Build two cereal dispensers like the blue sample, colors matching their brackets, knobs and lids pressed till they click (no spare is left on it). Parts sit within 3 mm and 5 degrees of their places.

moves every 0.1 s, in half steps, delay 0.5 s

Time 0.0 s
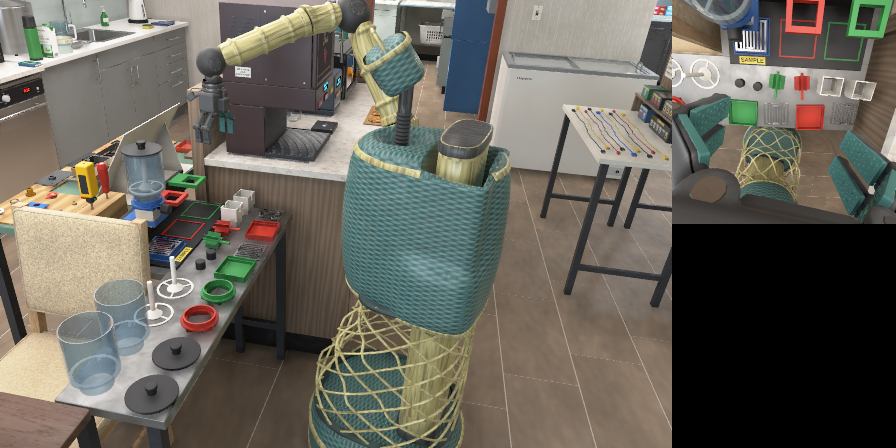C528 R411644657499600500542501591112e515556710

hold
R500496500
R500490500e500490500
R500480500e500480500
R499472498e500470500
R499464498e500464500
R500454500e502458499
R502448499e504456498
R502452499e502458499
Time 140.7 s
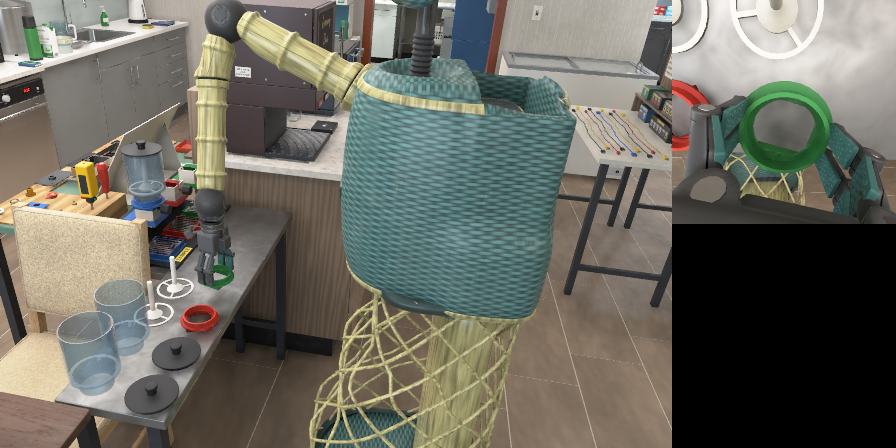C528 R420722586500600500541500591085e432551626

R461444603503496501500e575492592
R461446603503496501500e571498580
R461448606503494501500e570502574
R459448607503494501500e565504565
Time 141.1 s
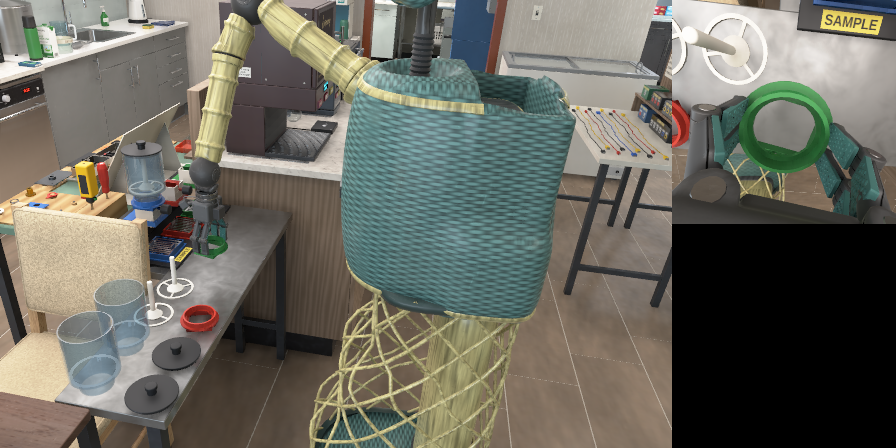C528 R413710605499600500538500593085e446544649

R459450607504494503500e559508557
R459454607504494503500e553512549
R457458608503494501500e544516542
R458462610503494501500e535520536
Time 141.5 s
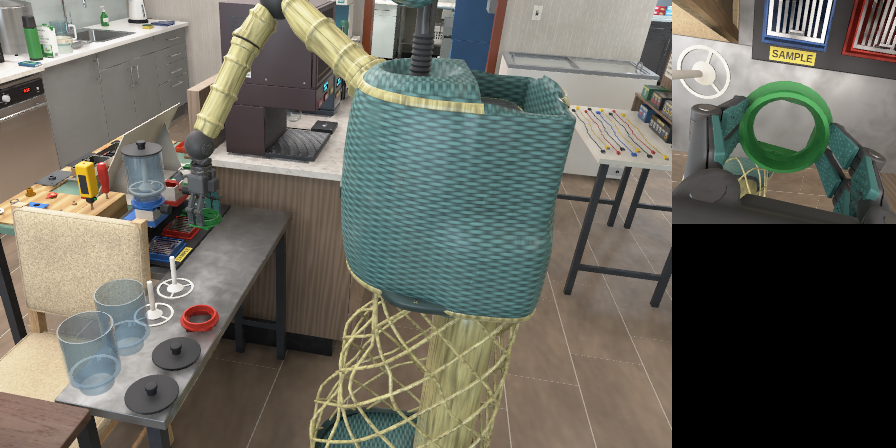C528 R404696630499600501534499594085e463542670

R457468612504496503500e528524533
R457472612504496503500e522528529
R456476615503494501500e512530523
R458478614503494501500e506532520
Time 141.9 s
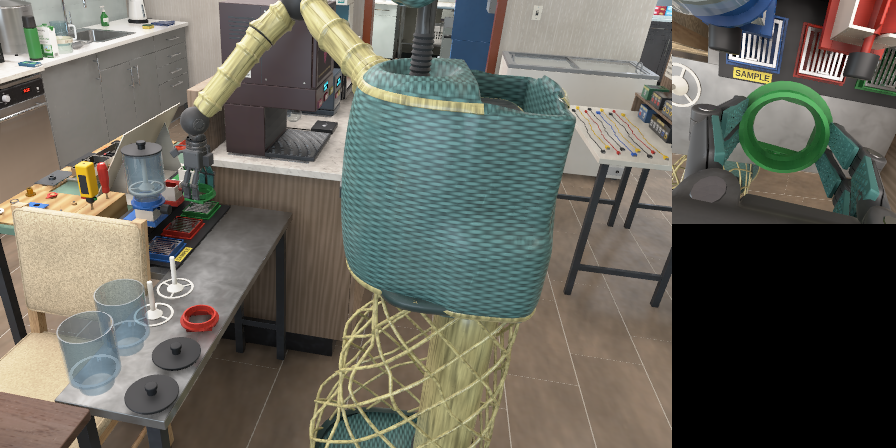C528 R396687651498600502530499595085e477545684

R457484612504496503500e499536516
R460490609504496503500e490538512
R467504592504496503500e483536507
R473516570504496503500e481534503
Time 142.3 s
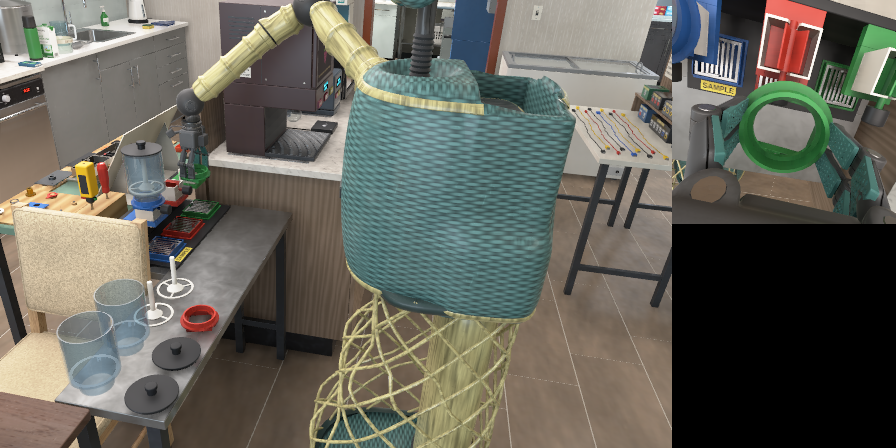C528 R386678678497600503526498597085e484550692

R483530541e482530500
R491536518503498501500
R497526504
hold
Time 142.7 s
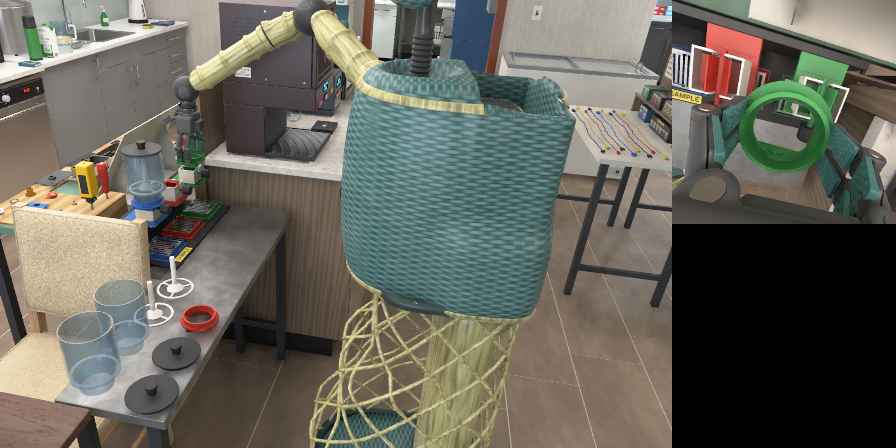C528 R377675703496600504522497598085e484558696

hold
hold
hold
hold
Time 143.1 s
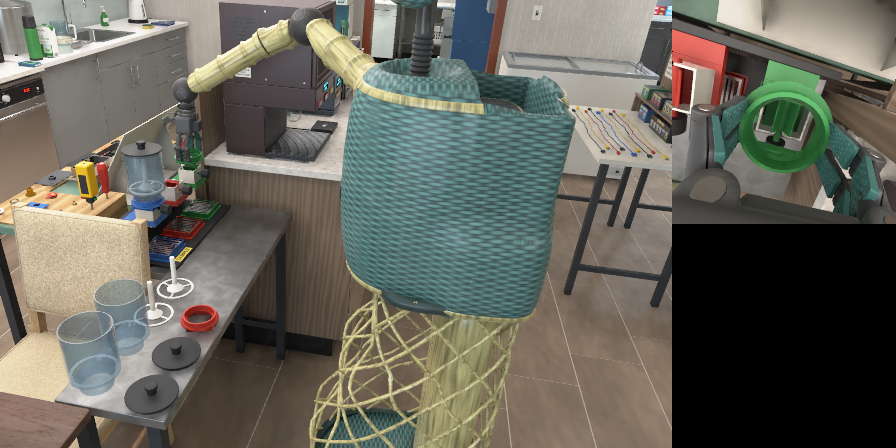C528 R373681714496600505520496598085e480565696

R503508496500498500500
R503514494
R503518496500498500500
R501514497
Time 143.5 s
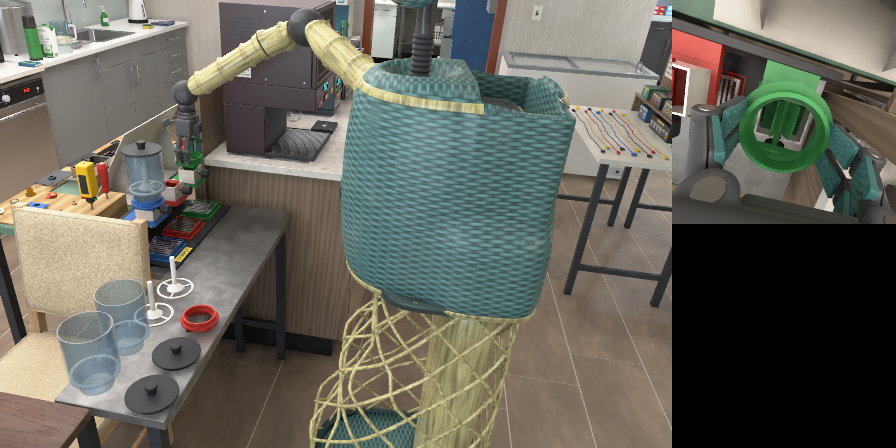C528 R373682714495600505520496598085e479565696

R500508500
R498502501
R498504501
R498508501499500498500
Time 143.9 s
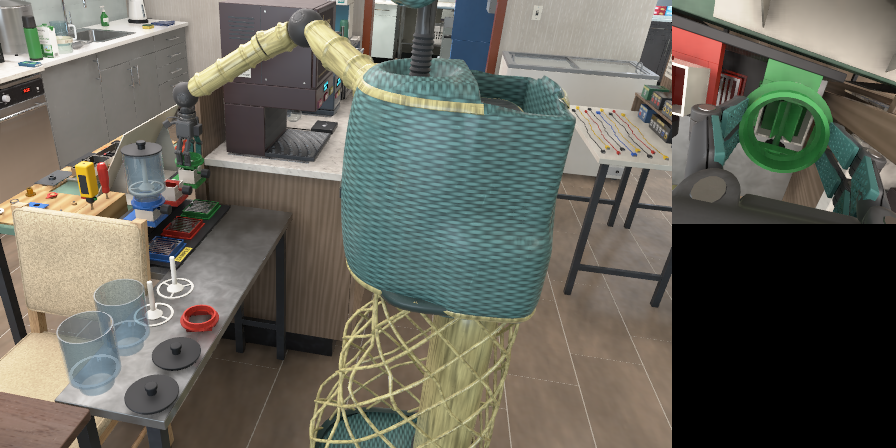C528 R373684713495600505519496598085e479566696

R498512501492500493500
R498512501488500490500
R500508500
R501502497497500499500
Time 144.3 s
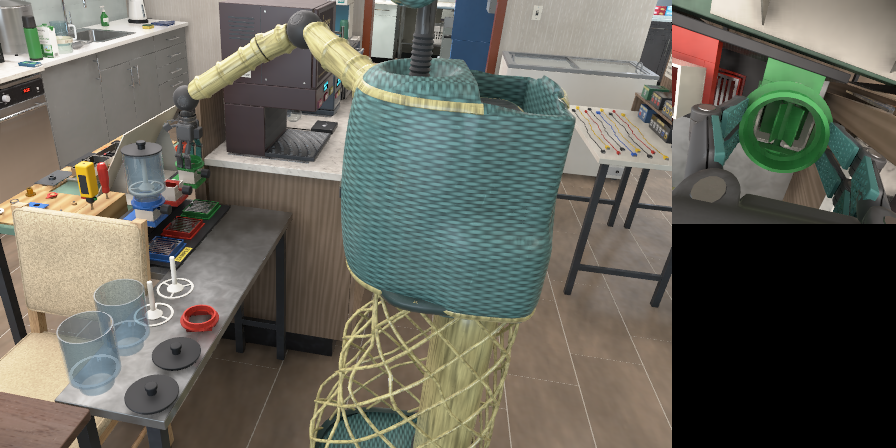C528 R373686714495600505518496598085e478567696

hold
hold
hold
hold
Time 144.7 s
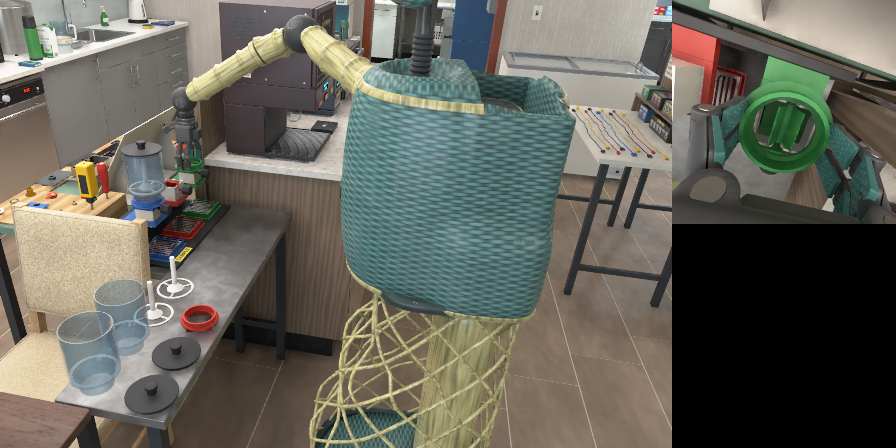C528 R373689714499600500518500598085e476571695

R500498500
hold
R500498500
R500498500500500500513
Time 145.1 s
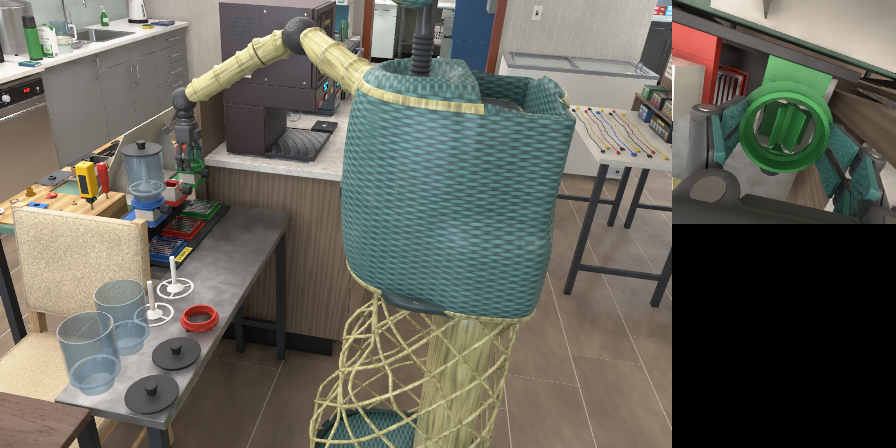C528 R373689714500600499518501598085e476572696

hold
hold
hold
hold
hold
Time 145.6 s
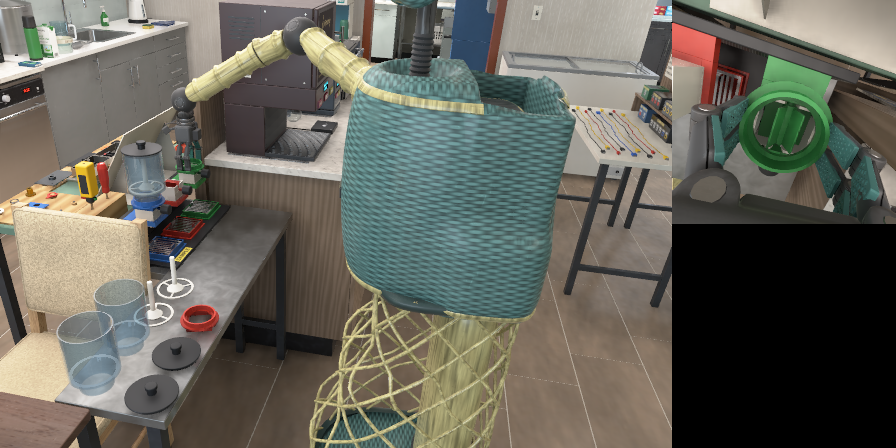C528 R373689714500600499518501598085e476572696

R501480497
R502460495
R504454482500498500500e517474502
R510462463500496500505e518476504
R518478434502494499500e516470501
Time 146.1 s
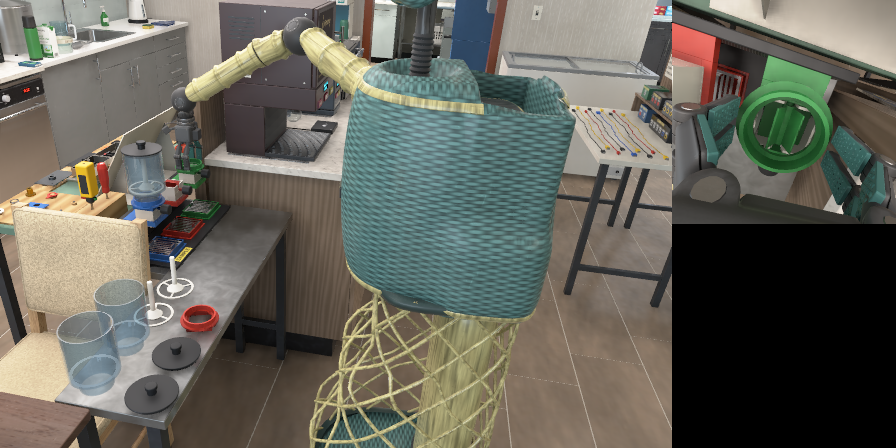C528 R373689714500600499518501598098e476572696

R524494408501494497506e512468496
R530506388499494498500
R532514380500494500500
R534518379500494500500e493470483
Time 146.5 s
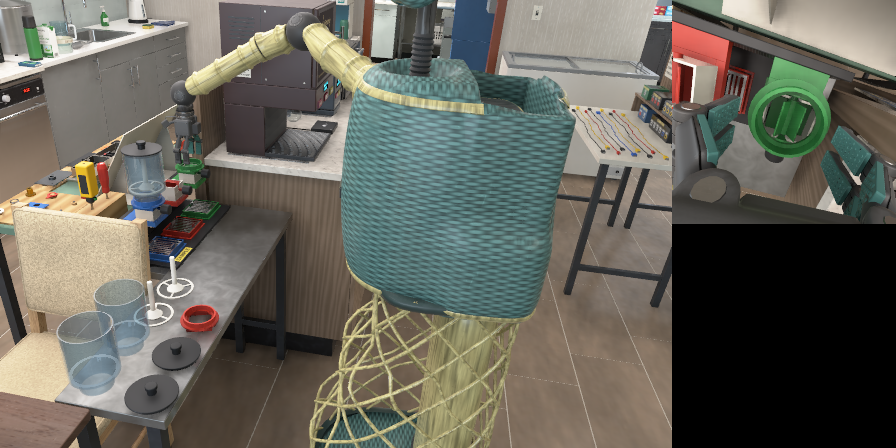C528 R373682712500600499517501599098e478569696

R534522379497494499500e485476481
R531524378497494499500e478478475
R530524376499494498500e469478466
R530526376500494500500e465480464
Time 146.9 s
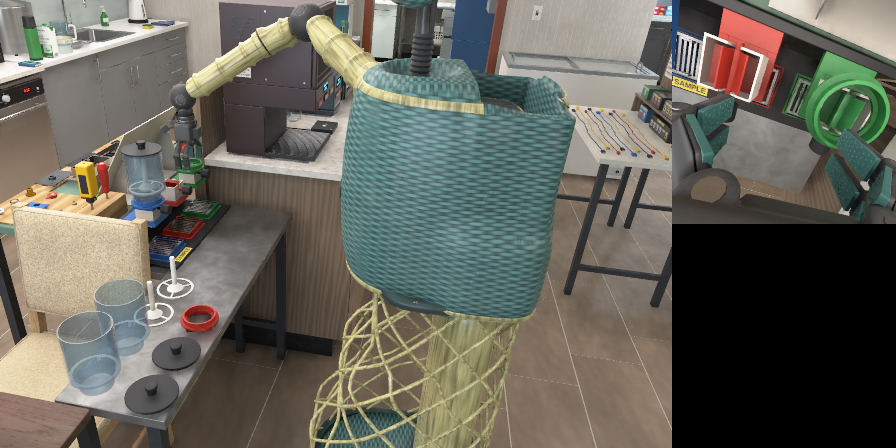C528 R378681692500600500513500599107e481562695

R531524378498494501500e460480458
R532526380497492499500e453482452
R532528380499492498500e448488448
R531532378500492500500e445490441
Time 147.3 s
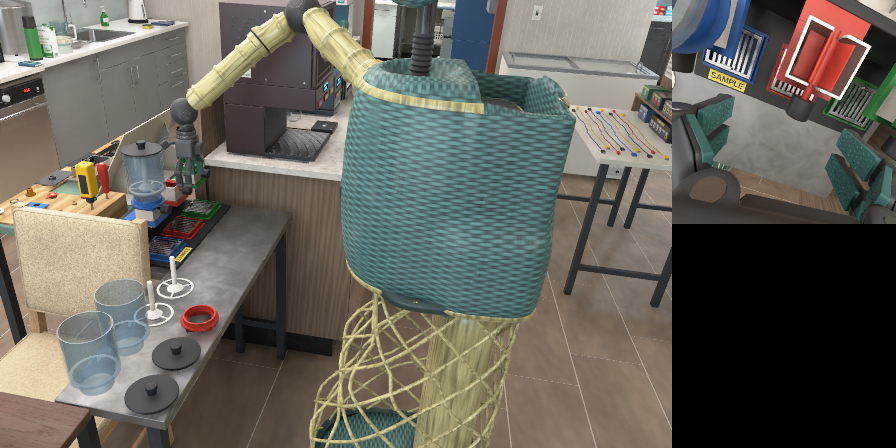C528 R385687666500600500508500600107e477555690

R531532378498494501500e443490433
R530530381498494501500e439492426
R530530381499492498500e438496420
R530530381499492498500e437500413
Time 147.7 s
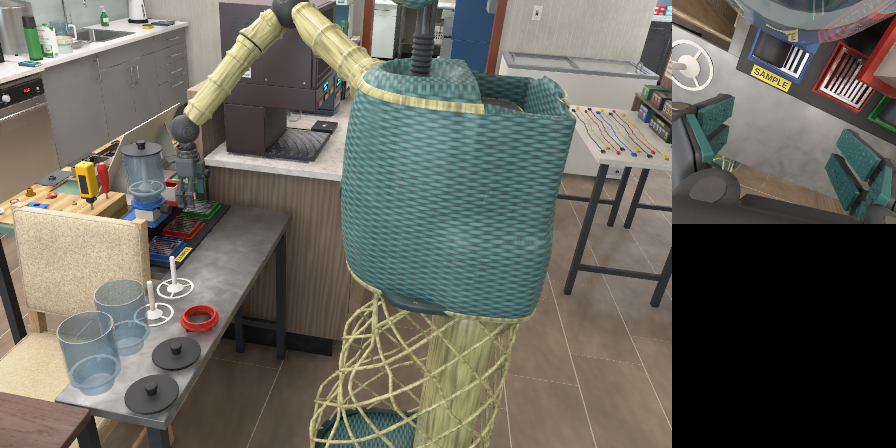C528 R392692640500600500503500600107e468550680

R530532381498494501500e440500407
R530532381498494501500e441502400
R530532381498494501500e443508394
R530532381500494500500e446510393
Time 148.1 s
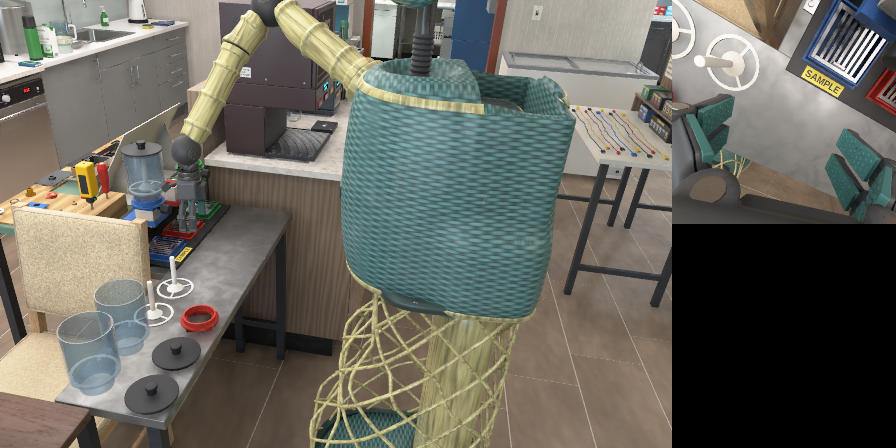C528 R399700614500600500498500600107e455547665

R531532382500494500500e451516388
R529534381498494501500e456520385
R529538386498494501500e462526387
R525544401500494500500e467534398
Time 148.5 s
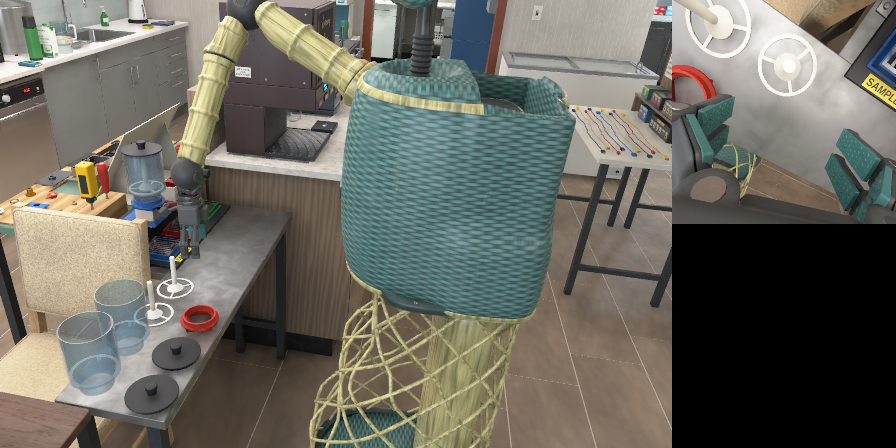C528 R405707588500600500493500600107e442547644

R521548419500494500500
R513550451498494501500
R506548477
R503530494
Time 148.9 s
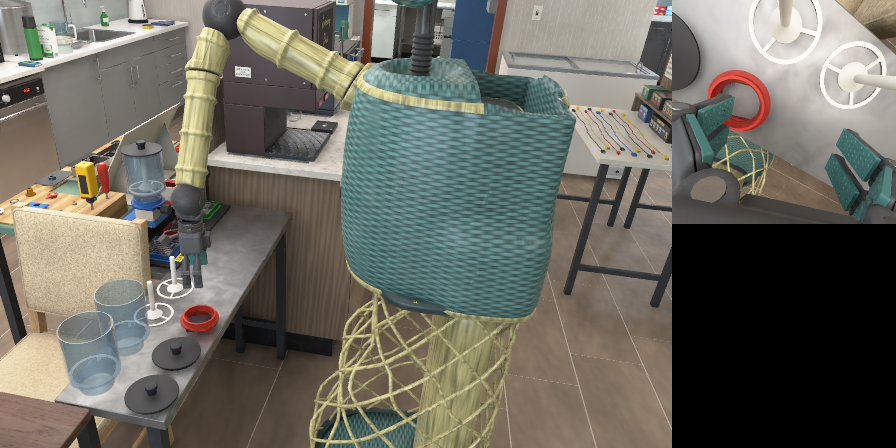C528 R411714563500600500489500599107e431550620

hold
hold
hold
R500512500500500500493
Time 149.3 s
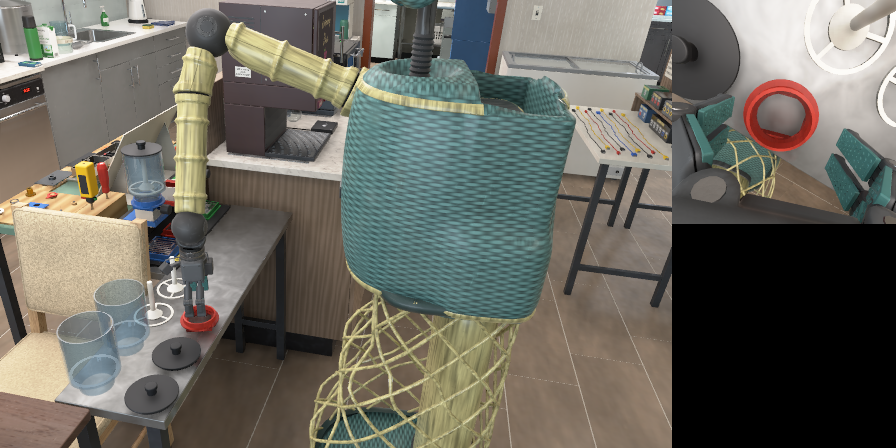C528 R415724548500600500485500599107e424558600

R500524500502498499500e491526500
R502530499e490530498
R500526500e493522495
R502514499e496512493
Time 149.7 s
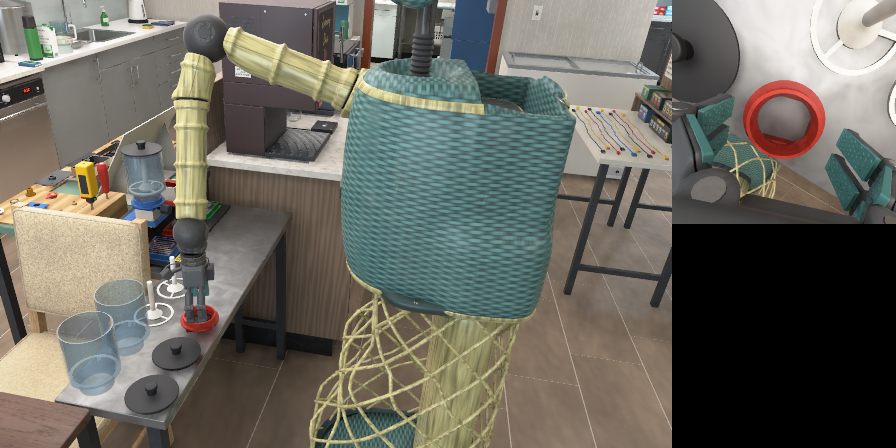C528 R415728547500600500485501599107e423561597

Re499502498
R500500500
R500500500500500500492
hold
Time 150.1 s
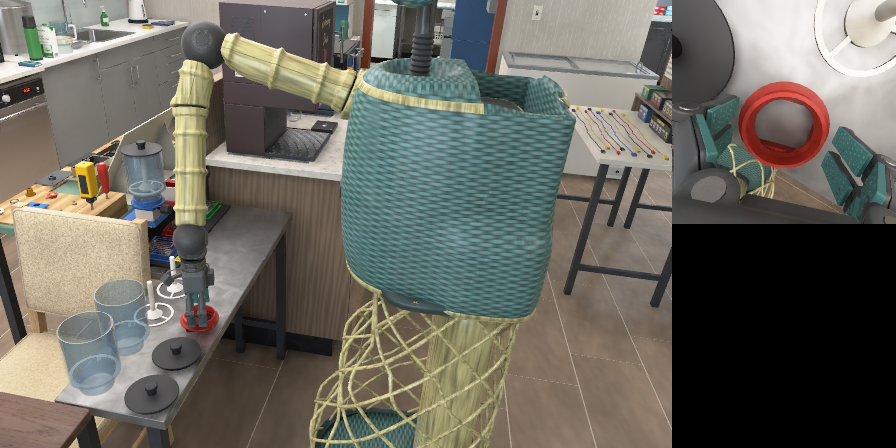C528 R415733547501600500484500599100e422565597

hold
hold
R500500500500500500460
R500500500500500500460
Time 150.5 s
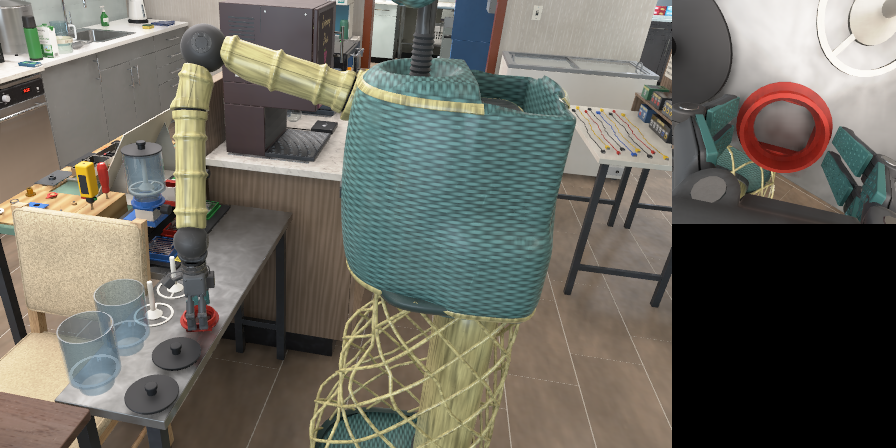C528 R416734547500600500484500599100e421567596

R500500500500500500460
R500500500500500500490
R500500500500500500490
R500500500500500500490
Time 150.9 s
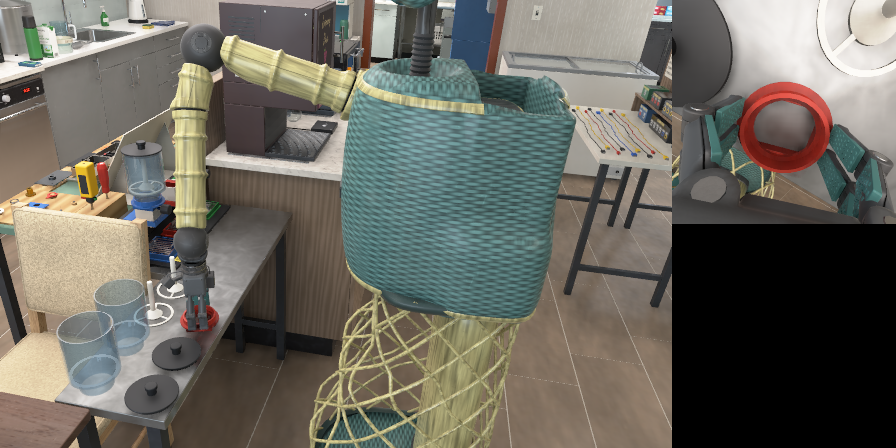C528 R416734547501600500484500599092e421567596

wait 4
R499478503
R498454510498502501500
R496440531498504501500
R494440557500506500500
R491444586500506500500e531452594
R486448607498506501500
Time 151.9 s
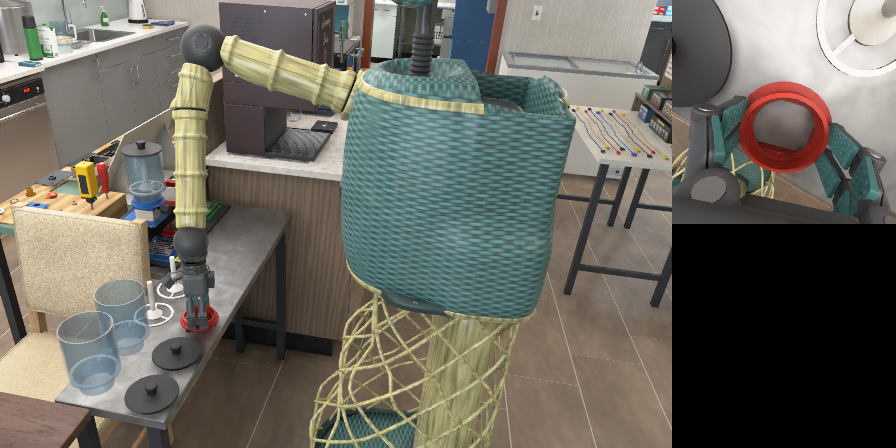C528 R415734547501600500484500599085e421567596

R484452617498508501500
R484454617500508500500e549468616
R483456615500506500500e554476621
R481458616500506500500e559480618
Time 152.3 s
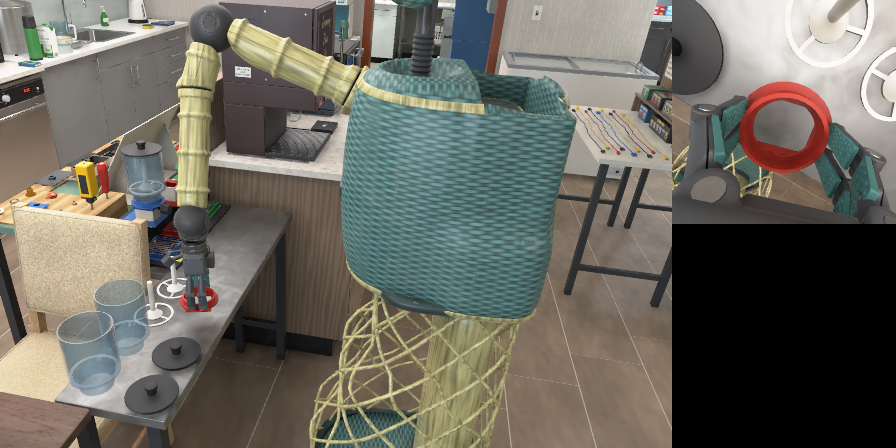C528 R414721556500600500487500599085e426556604

R478458618500508500500e566482614
R475458617501508502500e571488610
R474456615501508502500e575490605
R471456614501508502500e575496596
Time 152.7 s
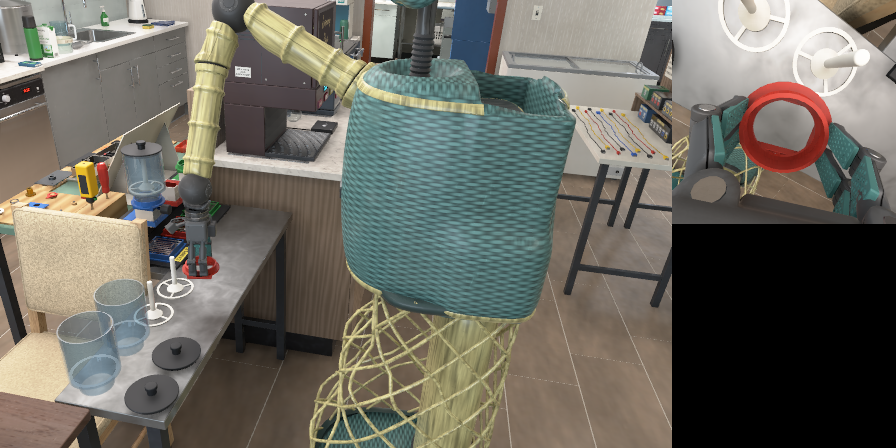C528 R411712578499600498492502600085e435547628

R470458615500508500500e574502590
R467460614500508500500e572506582
R466460612501508502500e570508574
R463458612501508502500e565512563
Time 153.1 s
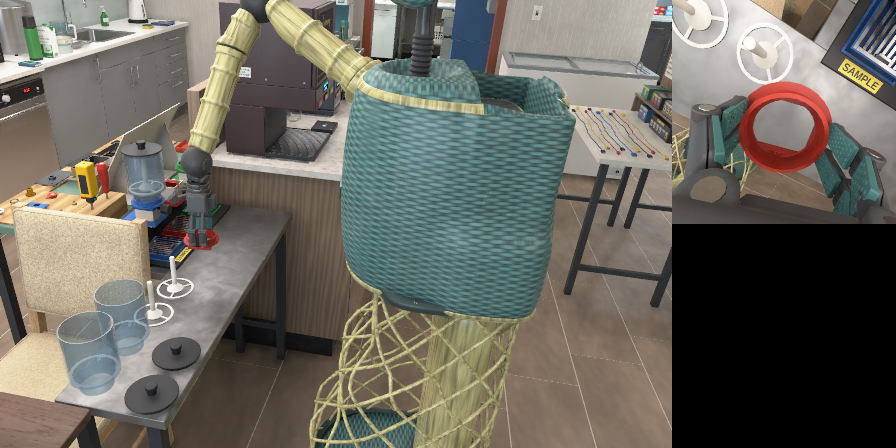C528 R407703603498600498497502600085e449544654

R456458611499508503500e555514553
R450460607501510502500e543518543
R437460600501510502500
R426458592501508502500
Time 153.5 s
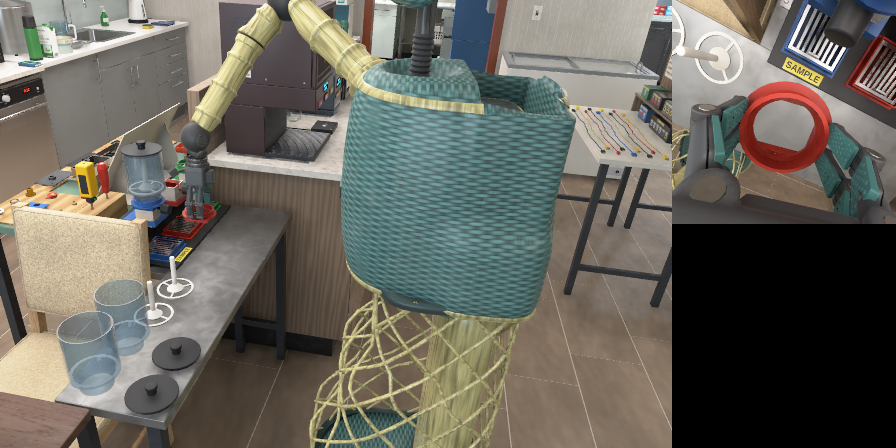C528 R399692632497600497503503600085e466544674

R417462579501508502500
R414470569501508502500e476528497
R424488553501508502500e469532493
R440506536499506503500e466530491
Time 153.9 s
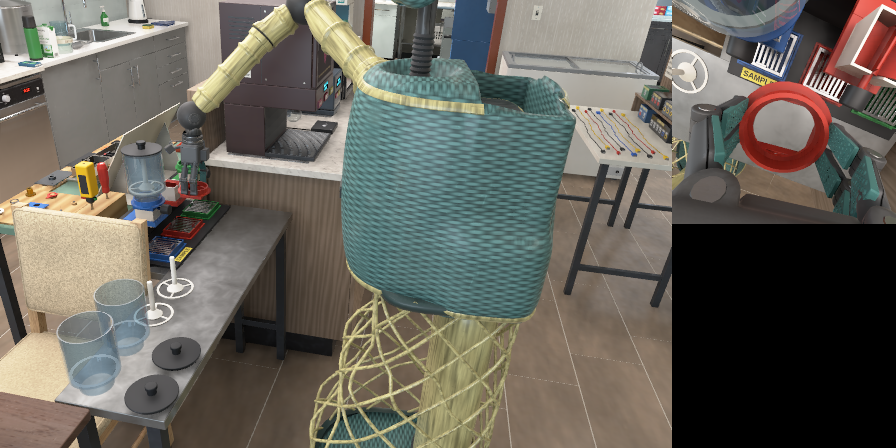C528 R390683656496600496510504599085e478548687

R462524518500504504500e470526491
R482534505502504504500e479522495
R495524498
hold
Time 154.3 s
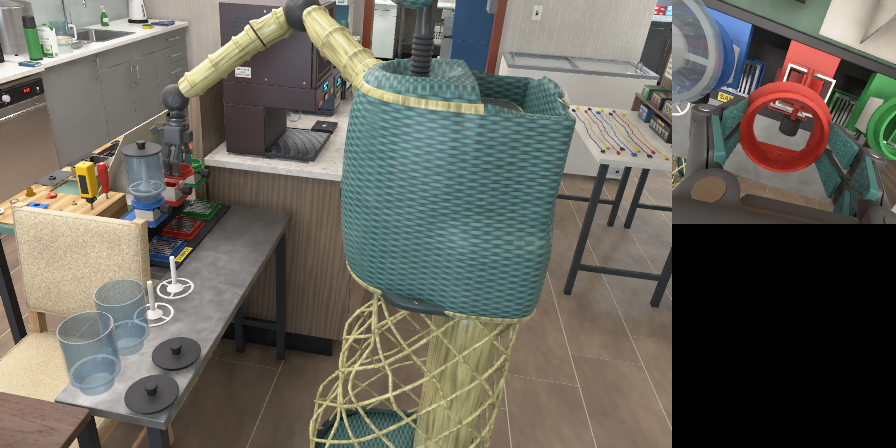C528 R373676673495600496516505599085e477553689

hold
R501498497
hold
hold
